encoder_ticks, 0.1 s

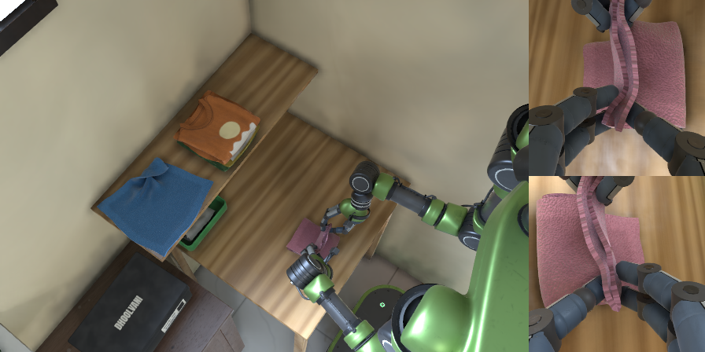R joints -6 -11 104 26 -103 -9, 425 -70 885, 43 53 -73, 86 0 51, 2, tips 0 -13 147, 12 7 147, -12 6 148. L joints -15 -11 105 27 -99 -1, 413 23 884, 43 -53 -73, -86 0 -51, 0, tips 0 10 147, 12 -7 148, -12 -7 148. Torso joints 735. Base. Camera 183 499 2493, 28 -34 -90, -81 -58 -4
1981,1923,3236,2344,871,1941,2,0,-13,147,12,7,147,-12,6,148,1876,1917,3238,2355,924,2039,0,0,10,147,12,-7,148,-12,-7,148,735,0,0,2048

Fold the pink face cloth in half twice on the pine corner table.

1983,1965,3177,2346,864,1942,0,0,-3,143,12,0,144,-12,-2,144,1888,1955,3185,2358,912,2031,0,0,-7,139,12,7,142,-12,5,142,735,0,0,2048
